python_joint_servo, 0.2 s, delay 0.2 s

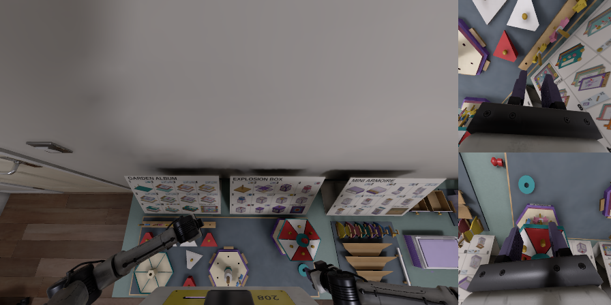R joints -2 74 -91 130 -4 -55 78, 22 -336 214, 0 0 -100, -25 97 0, 48. L joints -6 36 -58 118 13 -84 -1, 180 153 170, 0 0 -100, 89 45 0, 28. Torso joints 701. Base. Head 0 69. Camera 216 0 995, 36 0 -93, 0 -100 0
right.servo_j([-0.042, 1.298, -1.582, 2.261, -0.063, -0.962, 1.353])
right.gripper.move(0.048)
left.servo_j([-0.103, 0.624, -1.006, 2.051, 0.229, -1.461, -0.020])
left.gripper.move(0.028)
torso.move(0.701)
base.move(0.000, 0.000, 0.000)
head.move(0.001, 1.198)

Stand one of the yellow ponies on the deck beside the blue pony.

right.servo_j([-0.042, 1.298, -1.582, 2.261, -0.063, -0.963, 1.354])
left.servo_j([-0.119, 0.702, -1.008, 2.003, 0.253, -1.337, -0.084])
